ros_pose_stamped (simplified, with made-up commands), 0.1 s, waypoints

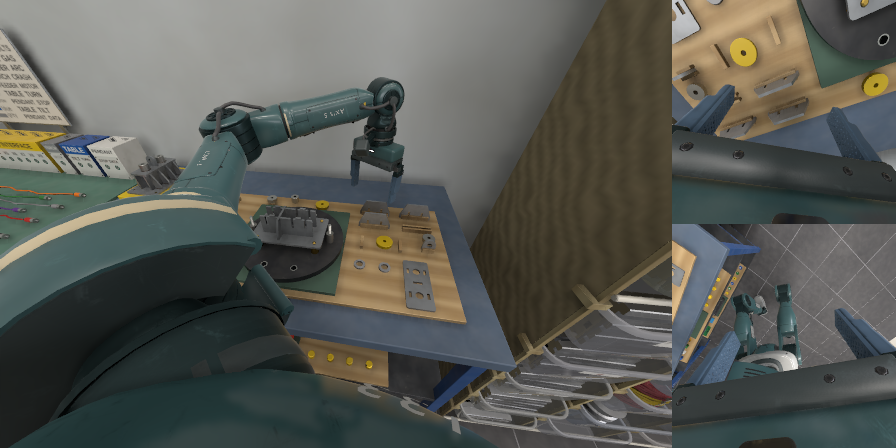R 303 -180 343, 0 0 -100, 0 -100 0, 110. L 482 380 139, -2 0 -100, -8 100 0, 107. Base. Head 49 40. Camera 85 64 439, 50 58 -64, 76 -65 0
right_pose: {position: {x: 0.3031, y: -0.1799, z: 0.3434}, orientation: {x: 1.000, y: 0.000, z: 0.000, w: 0.000}}
right_gripper: {position: 0.1100}
left_pose: {position: {x: 0.4816, y: 0.3795, z: 0.1395}, orientation: {x: 0.039, y: -0.999, z: 0.002, w: 0.010}}
left_gripper: {position: 0.1073}
base: {forward: 0.0000, left: 0.0000, turn_left: 0.000}
head: {pan: 0.857, tilt: 0.697}

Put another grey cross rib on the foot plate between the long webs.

right_pose: {position: {x: 0.3031, y: -0.1798, z: 0.3436}, orientation: {x: 1.000, y: 0.000, z: 0.000, w: 0.000}}
left_pose: {position: {x: 0.5605, y: 0.3427, z: 0.1297}, orientation: {x: 0.214, y: -0.977, z: 0.001, w: 0.005}}
base: {forward: -0.0001, left: 0.0001, turn_left: 0.000}
head: {pan: 0.849, tilt: 0.698}
